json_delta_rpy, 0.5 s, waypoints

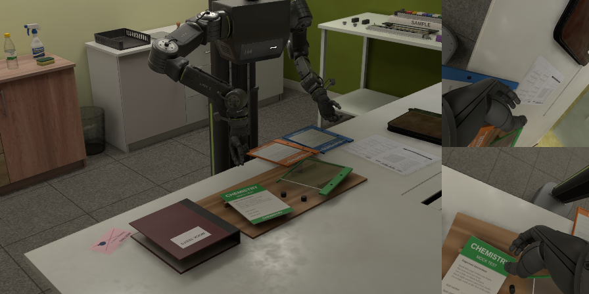R 516 -328 112, 74 -13 -66, -65 12 -75, 20, tips 13 23 105, 20 55 105, 5 56 105, -8 34 56, -18 33 51. L 329 241 106, 98 -12 13, -14 -10 98, 23, tips 13 -22 104, 18 -57 105, 4 -57 105, -11 -57 102, -23 -59 92. Base. Camera 1980 -1176 920, -81 43 -41, 48 88 -3

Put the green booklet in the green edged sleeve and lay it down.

{"right": {"position": {"x": 0.5, "y": -4.9, "z": -2.3}, "rotation": {"roll": 0.3, "pitch": 0.1, "yaw": 0.0}, "thumb": {"thumb_x": 0.1, "thumb_y": -0.1, "thumb_z": 0.0}, "index": {"index_x": 0.4, "index_y": 0.2, "index_z": 0.4}, "middle": {"middle_x": 0.0, "middle_y": 0.2, "middle_z": 0.1}, "ring": {"ring_x": 0.0, "ring_y": 0.0, "ring_z": 0.1}, "little": {"little_x": 0.1, "little_y": 0.0, "little_z": 0.1}}, "left": {"position": {"x": 0.5, "y": -4.9, "z": 1.2}, "rotation": {"roll": 0.3, "pitch": 0.0, "yaw": 0.0}, "thumb": {"thumb_x": 0.0, "thumb_y": -0.1, "thumb_z": 0.0}, "index": {"index_x": 0.0, "index_y": 0.2, "index_z": 0.0}, "middle": {"middle_x": 0.0, "middle_y": -0.9, "middle_z": 0.3}, "ring": {"ring_x": 0.0, "ring_y": 0.2, "ring_z": 0.0}, "little": {"little_x": -0.1, "little_y": -0.1, "little_z": 0.0}}, "base": {"forward": -0.6, "left": 1.3, "turn_left": -0.1}}
